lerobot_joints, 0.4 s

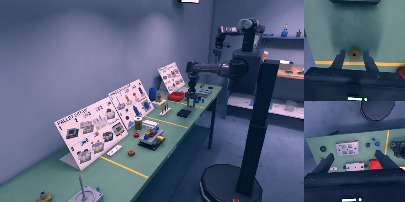R joints 15 130 4 122 -84 44 120, 333 -389 379, 0 0 -100, 0 100 0, 110. L joints 86 -6 -116 71 -64 4 76, 451 -74 21, 0 0 -100, 100 -5 0, 48. Torso joints 837. Base. Camera -106 1502 766, 49 -78 -39, -85 -52 -2
{"right_j1.pos": 14.8, "right_j2.pos": 130.3, "right_j3.pos": 3.5, "right_j4.pos": 121.8, "right_j5.pos": -84.1, "right_j6.pos": 43.6, "right_j7.pos": 120.0, "right_grip.pos": 100, "left_j1.pos": 85.9, "left_j2.pos": -6.2, "left_j3.pos": -116.0, "left_j4.pos": 71.0, "left_j5.pos": -64.1, "left_j6.pos": 4.0, "left_j7.pos": 76.2, "left_grip.pos": 43, "t1.pos": 836.9, "forward.pos": 0.0, "left.pos": 0.0, "turn_left.pos": 0.0}

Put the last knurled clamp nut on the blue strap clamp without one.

{"right_j1.pos": 14.8, "right_j2.pos": 130.3, "right_j3.pos": 3.5, "right_j4.pos": 121.7, "right_j5.pos": -84.1, "right_j6.pos": 43.5, "right_j7.pos": 120.0, "right_grip.pos": 100, "left_j1.pos": 85.9, "left_j2.pos": -6.1, "left_j3.pos": -116.0, "left_j4.pos": 71.1, "left_j5.pos": -64.1, "left_j6.pos": 3.9, "left_j7.pos": 76.2, "left_grip.pos": 13, "t1.pos": 836.9, "forward.pos": 0.1, "left.pos": 0.0, "turn_left.pos": 0.0}
